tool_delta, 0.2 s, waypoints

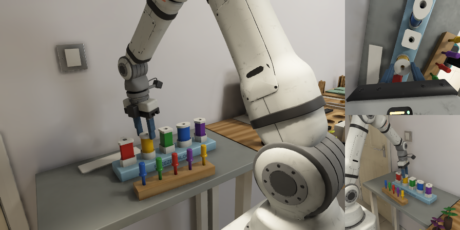R -105 289 712, 7 99 10, 80 1 -61, 45. Base. Camera 409, -2 31 95, 100 6 0

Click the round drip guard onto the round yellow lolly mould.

R500500501499499499510 B500500500
